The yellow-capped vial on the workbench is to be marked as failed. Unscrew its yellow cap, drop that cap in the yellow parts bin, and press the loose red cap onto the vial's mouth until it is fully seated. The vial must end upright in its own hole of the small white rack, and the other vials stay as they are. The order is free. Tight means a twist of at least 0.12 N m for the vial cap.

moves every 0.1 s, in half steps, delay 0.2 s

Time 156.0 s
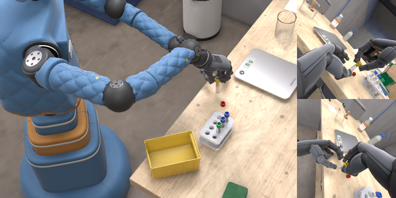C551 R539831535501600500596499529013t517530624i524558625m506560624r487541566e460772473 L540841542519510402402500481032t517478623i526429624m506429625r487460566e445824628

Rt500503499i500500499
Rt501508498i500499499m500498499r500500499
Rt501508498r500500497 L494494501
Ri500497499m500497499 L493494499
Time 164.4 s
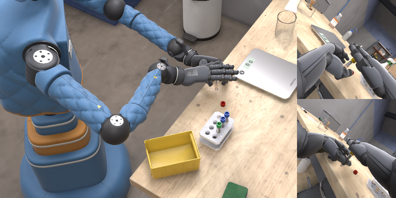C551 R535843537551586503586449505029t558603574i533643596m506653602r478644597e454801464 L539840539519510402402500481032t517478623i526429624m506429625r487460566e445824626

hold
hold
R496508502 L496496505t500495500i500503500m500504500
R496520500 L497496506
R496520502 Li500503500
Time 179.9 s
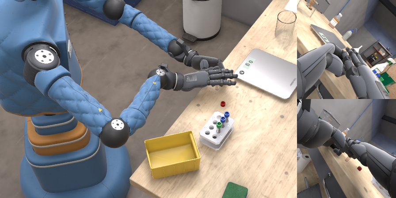C551 R535850537555583501583445506030t558603574i533642597m506656597r478644597e453809466 L540841539519510402402500481012t517469624i525440625m506441625r487460567e445822624

R493550499t497501500i500499500 Lt501486496i500505497m500507497r500500498
R492552498t499500500m500491512 Lt503475491i499511495m500513494r500500497
R492554498t501500500m500488515 Lt503473489i499514494m500514493r500500497
Ri500499501m500486517 Lt504472488i499515494m500516492r500500497
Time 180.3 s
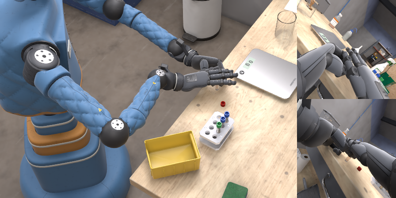C551 R536850537556583500582444506030t556604574i533641597m506659593r478644597e453809466 L540841539519510402402500481009t516467623i525441624m506441625r487460566e445822623

Rm500485518 Lt504472488i499516494r500500497
Ri500500501m500485518 Lr500500497
R490558499m500485517 Lr500500497
hold
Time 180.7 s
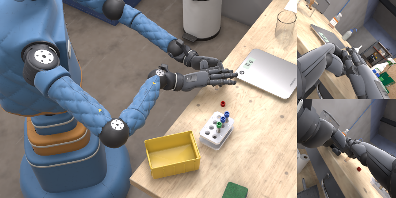C551 R536849537557582500582443506029t558603574i533640598m506658596r478644597e453809466 L540841538519510402402500481007t516465623i524442624m506442625r487460562e445822623

Ri500501499m500486515 Lm500516491r500499497
Ri500502499m500486514
Rm500485514
L498498501r500499499
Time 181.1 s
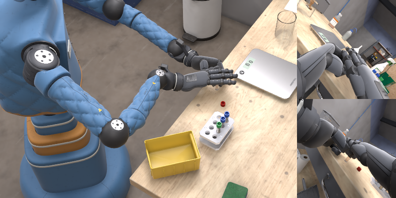C551 R536850537557582500582443506028t558603574i533642597m506654600r478644597e453809466 L540841538519510402402500481007t516466623i524442624m506442625r487459559e445822623

hold
Ri500499501
hold
Lt504476490i499513495m500514493
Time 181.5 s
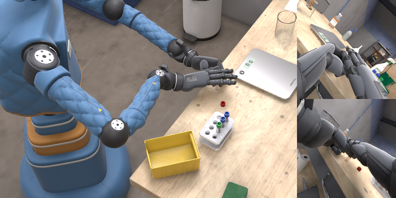C551 R536850537557582500582443506028t558603574i533644595m506650603r478644597e453809466 L539841538519510402402500481007t516465623i524442624m506442624r487458557e445822623

Rm500489511 Lt502490497i500505498m500506498
Rm500490511 Lt500501500i500499500m500499500
Lt500501500i500499500
L501500502t500502500i500499500m500499500
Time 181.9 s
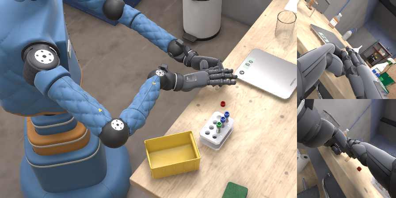C551 R536850537557582500582443506027t558603574i533644596m506651603r478644597e453809466 L539840538519510402402500481007t516465623i524442624m506442625r487458557e445822623

Rm500486515 L501500502t500502500i500499500m500499500
Ri500499501m500486515 Lt500504500i500495500m500495500r500500501
Lt501506500i501493500m500493499r500501505
Ri500499501 Lt501504501r500501505
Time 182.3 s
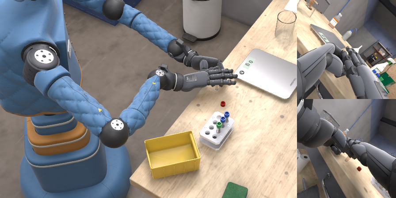C551 R536850537557582500582443506029t558603574i533643596m506654600r478644597e453809466 L539841538519510402402500481013t516469623i525439625m506439625r487458557e445822623

Lt501502500m500498500r500501505
Rm500485515 Lr500501505
hold
Rm500485515
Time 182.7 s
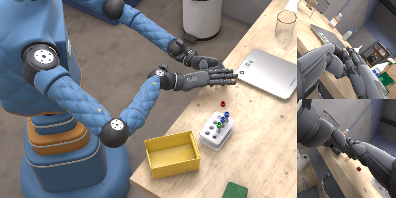C551 R536850537557582500582443506029t558603574i533642597m506654600r478644597e453809466 L539841538519510402402500481024t517473623i525433625m506433624r487459563e445822623

Lr500500501
Lr500500501
hold
R491550500i500500499 L501498502
R491544500 L500498504
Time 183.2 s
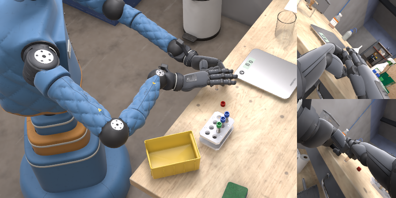C551 R536850537557582500582443506028t558603574i533642597m506653602r478644597e453809466 L539841538519510402402500481024t517473623i525433625m506433625r487460567e445822623

R491536500500500513500 L500498504
R491528500502500512500i500499501
R491524500i500499501m500488512 L496498502
R493518504503498510500i500500501m500489511 L496498502
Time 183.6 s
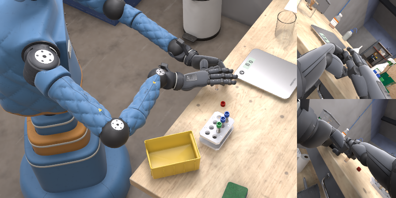C551 R535849537555584501583445506026t558603574i533642596m506650605r478644597e453809466 L540841539519510402402500481024t517473623i525433625m506433625r487460567e446822624

R493514504m500492508
R492512502502500508500i500501499m500493506
R492510502m500494505
R494508501m500496503
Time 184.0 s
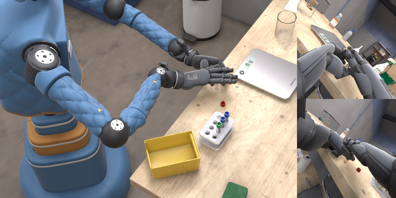C551 R535848537553584503584447505025t558603574i533642597m506647608r478644597e453808465 L540841539519510402402500481024t517473623i525433625m506433625r487460567e446822624

R494506501m500498501
R496502500m500500499
R496498500m500501497
R496494500m500503495
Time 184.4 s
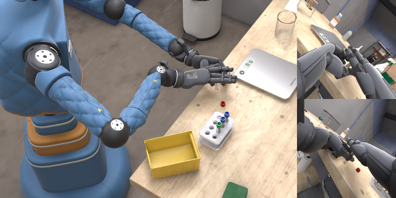C551 R535847537552585503585448505023t558603574i533643596m506643612r478644597e453807465 L540841539519510402402500481024t517473623i525433625m506433625r487460567e446822624

R497488499m500506493
R497484499m500507493
R498486501m500505495
R498490501m500503497
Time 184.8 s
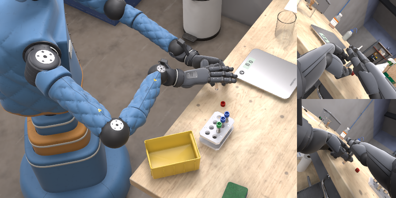C551 R535845537551586503586449505026t558603574i533643596m506648606r478644597e453806465 L540841539519510402402500481024t517473623i525433625m506433625r487460567e446822624

Rm500502498
hold
hold
hold
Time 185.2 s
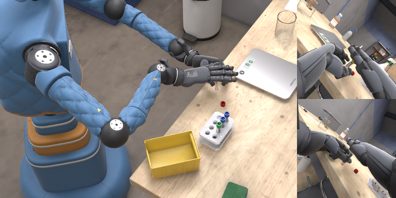C551 R535844537551586503586449505028t558603574i533643596m506652602r478644597e453806464 L540841539519510402402500481024t517473623i525433625m506433625r487460567e445822624

hold
hold
R497500504
hold
hold
R498498501
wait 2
R496502502
R496506500
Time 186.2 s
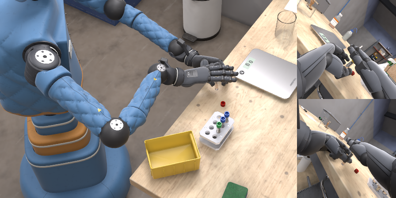C551 R535844537551586503586449505028t558603574i533643596m506652602r478644597e453806464 L540841539519510402402500481024t517473623i525433625m506433625r487460567e445822624

R496508502
R496508502
R496506502
R498502501
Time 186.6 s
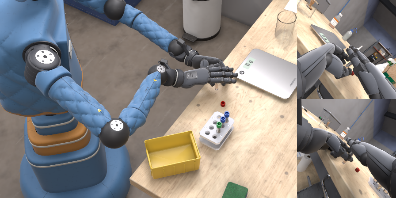C551 R534847537551586503586449505028t558603574i533643596m506652602r478644597e453807465 L540841539519510402402500481024t517473623i525433625m506433625r487460567e445822624

R498500501
hold
hold
hold
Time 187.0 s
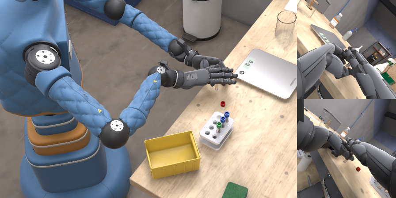C551 R534847537551586503586449505028t558603574i533643596m506652602r478644597e453807465 L540841539519510402402500481024t517473623i525433625m506433625r487460567e445822624

R496498502
R496500502
R497504504
R499504503
R498506501e504498503
R497508499i500499502
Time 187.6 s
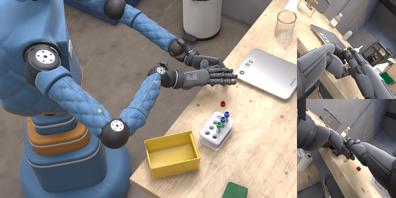C551 R534848537551586503586449505028t558603574i533643596m506653602r478644597e453808465 L540841539519510402402500481024t517473623i525433625m506433625r487460567e445822624

R497510499i500499502
R498514501
R498518501
R496522500
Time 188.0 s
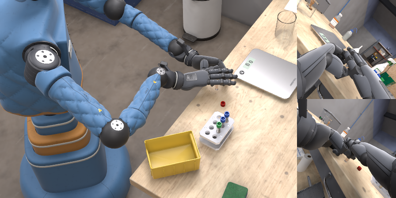C551 R534849537552585503585448505029t558603574i533644595m506653601r478644597e453808465 L540841539519510402402500481024t517473623i525433625m506433625r487460567e445822624

hold
Rm500498503
hold
Ri500497503m500497504
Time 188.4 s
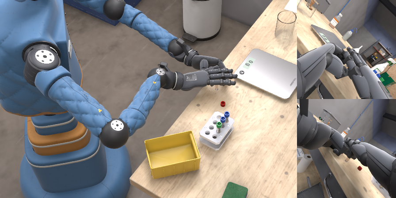C551 R535849538553585503585447505030t558603574i533644595m506655599r478644597e453808465 L540841539519510402402500481024t517473623i525433625m506433625r487460567e445822624

R497520499m500496505
Ri500497503 Lt500499501i500503500m500503500
R496524497496500505500i500498503m500495506 Lt500496501i500505500m500505500
R495530496493500504500i500497503m500494507 Lt500496500i500505500m500505500
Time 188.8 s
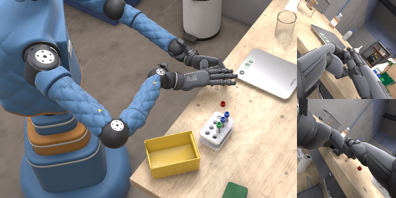C551 R535849537553585503585447505029t558603574i533642596m506655599r478644597e453808465 L540841539519510402402500481023t517473623i525434625m506434625r487460567e445822624

R495536496494500506500i500498503 L497496504t500494500i499505500m500505500
R495540496495500507500 Lt500497500i499505500m500505500
R494544494493500508500m500494507 Lt500500499i499506500m500505500
R493550495 L499498503i499506500m500505500
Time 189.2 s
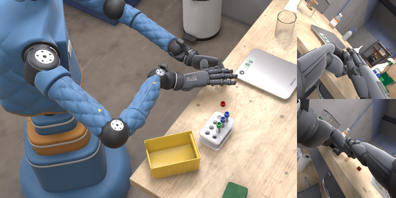C551 R535850537555584501584446506029t558603574i533643596m506654600r478644597e453809465 L540841539519510402402500481014t517470624i525439625m506440625r487460567e446822624

R494552497 Lt500496499i500501499m500501499
R493554495497500511500 Lt501484496i500506497m500505496r500500499
R493554495 Lt503473491i499511495m500511494r500500497
R493556495 Lt504468486i499516493m500515492
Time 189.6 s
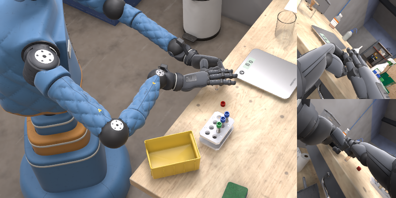C551 R535850537556583499583444508030t558603574i533643596m506656597r478644597e453809466 L540840539519510402402500481010t516468623i524442625m506442625r487460566e446822624

Lt505469487i499517493r500500497
Rm500489513 Lm500515492r500500497
Ri500497503 Lt505470487r500500497
Rm500488514 Lr500500497
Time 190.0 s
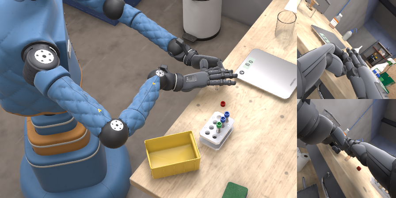C551 R535850536556583499583444508030t558603574i533643596m506657596r478644597e453810466 L539840539519509402402500481008t516466623i524443625m506442624r487460562e446822624

Ri500498501m500487515
R492554498 Lr500499497
Rm500488514
Rt499500501i500498501m500487515
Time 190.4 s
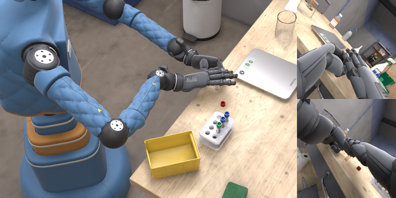C551 R535850536556583499583444508029t558603574i533641598m506656597r478644597e453810466 L539840539519510402402500481008t516466623i524443625m506442624r487460560e446822624

Ri500499501 Lr500499499
Rm500486516
R492554498498500513500t501500500m500485517 Lt502484495i499509497m500508497
Rm500484518 Lt500499500i500501500m500501500r500501501
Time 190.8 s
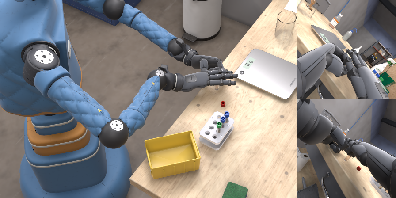C551 R535850536556583499582444508029t558603574i533639599m506657596r478644597e453810466 L540840539519510402402500481008t516466623i524443625m506443624r487458557e446822624

Rt501500499i500501500m500483518 Lt500501500i500499500m500499500
Ri500501499 Lt500501500i500499500m500499500
Rt499501500i500501499 Lt500501499i500498499m500498499
Ri500502498m500484516 Lt500502499i500497499m500497499
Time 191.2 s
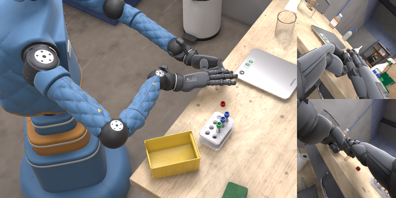C551 R536850536557582498582444507028t559603574i533640599m506654600r478644597e453810466 L540840539519510402402500481012t516469624i525441625m506441625r487459558e446822624

Ri500502499 Lt500506500i501492500m500493500r500500503
Ri500502498m500484515 Lt501505500r500501506
Ri500502498 Lt501502500i500496500
Ri500502497 Lt501500500i500499500r500500505
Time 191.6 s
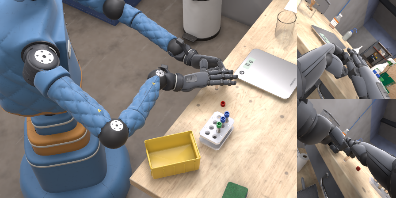C551 R536850536557582499582444507028t558603574i533643597m506652602r478644597e453809466 L540840540519510402402500481023t516474623i525434625m506434625r487459561e446822625

Rm500486513 Lr500500503
Rm500488511
Ri500499500m500489511 Lr500500501
hold
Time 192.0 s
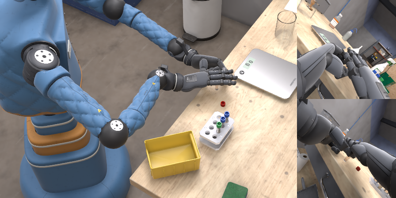C551 R536850536557582499582444507027t558603574i533644595m506650605r478644597e453809466 L540840540519510402402500481024t517474623i525433625m506433625r487460566e446822625

Ri500501499m500490510
R491554500i500500499
R489548501499500514500i500501498m500489511
R490540503500500513500i500501497
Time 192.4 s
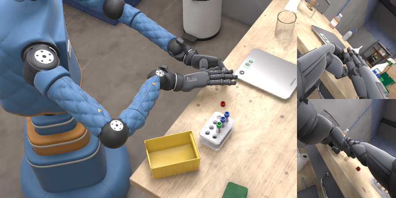C551 R536850536556583498582444507028t558603574i533644596m506651603r478644597e453809466 L540840540519510402402500481024t517474623i525433625m506433625r487460566e446822625

R493532504502498512500i500500499 L497498499
R491524505504498511500
R491518505503500510500i500501498m500490511
R493514504502500508500i500501498m500491509
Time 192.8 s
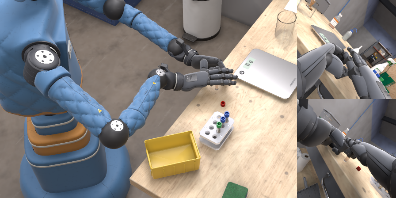C551 R535849537554584501584446506027t558603574i533643594m506650604r478644597e453809465 L540841539519510402402500481024t517474623i525433625m506433625r487460567e445823625

R493512504502500508500i500498503m500491509
R494508501i500499503e504494503
R496504502502500504500i500499503e504492503
R496502502m500497503
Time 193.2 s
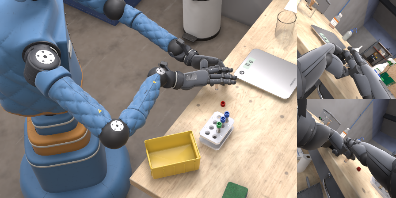C551 R535848537553585502585447505025t558603574i533643595m506646609r478644597e453809465 L540841539519510402402500481024t517474623i525433625m506433625r487460567e445823625

R496500502m500499501
R496496502
R496490502499500503500m500501498
R496486500
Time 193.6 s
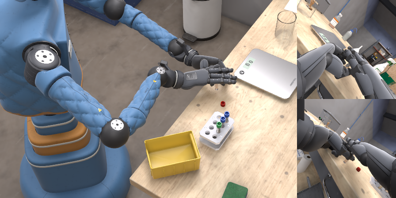C551 R535847537552585503585448505024t558603574i533643597m506645610r478644597e453807465 L540841539519510402402500481024t517474623i525433625m506433625r487460567e445823625

R497484499m500503497
R499486498m500507493
Rm500506493
R498494501m500504495
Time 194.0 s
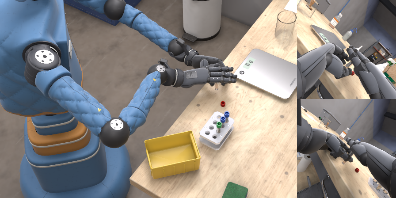C551 R534845537551586503586449505026t558603574i533643597m506649607r478644597e453806464 L540841539519510402402500481024t517474623i525433625m506433625r487460567e445823625

hold
hold
hold
hold
